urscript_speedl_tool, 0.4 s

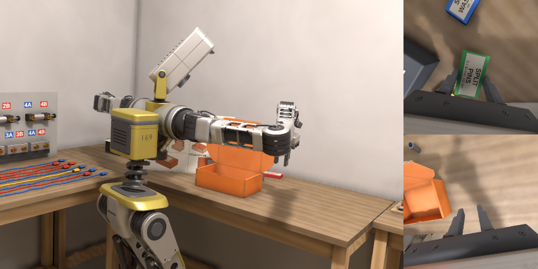R 330 366 1631, 5 98 21, 83 8 -56, 30. L -247 473 2312, 3 99 15, 97 0 -24, 56. Base. Camera 538, 1 17 99, 100 -7 0

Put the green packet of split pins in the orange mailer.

speedl(in_tool([0.007, -0.003, -0.032, 0.00, 0.00, 0.00]), a=5) # right
rq_move(186) # right
speedl(in_tool([0.005, 0.000, -0.034, 0.00, 0.00, 0.00]), a=5) # left
rq_move(135) # left
set_base([0.000, 0.000, 0.000])
